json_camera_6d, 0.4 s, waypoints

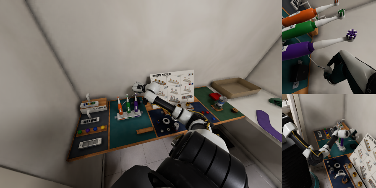R -38 -23 797, -8 18 98, -93 -36 -1, 10, tips 15 28 124, 16 62 125, 7 45 63, -10 42 56, -22 42 51. Base. Head -44 39. Camera 636, 1 -77 -64
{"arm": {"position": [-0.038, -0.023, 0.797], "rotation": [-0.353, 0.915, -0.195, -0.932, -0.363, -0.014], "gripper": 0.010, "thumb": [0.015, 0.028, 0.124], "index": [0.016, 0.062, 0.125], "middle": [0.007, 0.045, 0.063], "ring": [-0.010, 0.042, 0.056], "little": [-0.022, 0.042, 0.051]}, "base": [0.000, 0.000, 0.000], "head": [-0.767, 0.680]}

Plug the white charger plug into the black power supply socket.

{"arm": {"position": [-0.040, -0.007, 0.817], "rotation": [-0.053, 0.999, 0.001, -0.990, -0.053, -0.129], "gripper": 0.000, "thumb": [0.017, 0.045, 0.119], "index": [0.018, 0.046, 0.120], "middle": [0.007, 0.044, 0.063], "ring": [-0.011, 0.042, 0.056], "little": [-0.022, 0.042, 0.051]}, "base": [0.000, 0.000, 0.000], "head": [-0.765, 0.680]}
